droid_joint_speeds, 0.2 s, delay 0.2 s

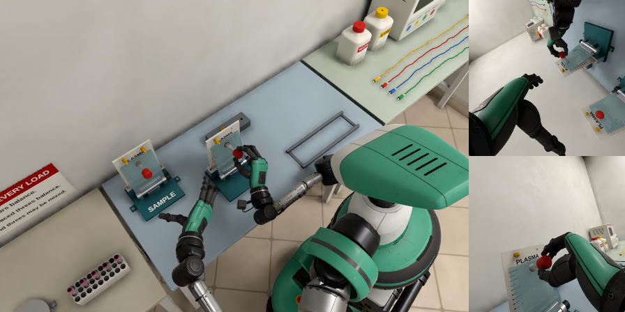R joints 51 -8 -74 91 -73 -114 110, 503 62 190, 95 -18 -25, 4 -74 67, 25, tips 15 27 124, 24 67 125, 5 66 125, -10 42 56, -22 42 51. L joints 99 109 -72 121 155 -44 -136, 468 327 327, 95 -18 -25, 19 98 1, 96, tips 15 27 114, 21 -121 115, 4 -122 115, -13 -122 112, -28 -117 92. Torso joints 198. Base. Camera 79 531 1201, 36 -38 -85, -76 -65 -3

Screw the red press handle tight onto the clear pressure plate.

[-0.21, 0.64, -0.02, 0.73, -0.17, 1.09, -1.61, 0.64, 0.000, -0.015, 0.000, -0.005, 0.022, 0.001, 0.000, 0.021, 0.000, 0.001, 0.001, 0.012, -0.004, -0.001, 0.011, 0.01, 0.01, 0.00, 0.00, 0.01, -0.01, 0.00, 0.00, 0.000, 0.000, 0.000, 0.000, 0.000, 0.000, 0.000, 0.000, 0.000, 0.000, 0.000, 0.000, 0.000, 0.000, 0.000, -0.003, 0.000, 0.000, 0.00]
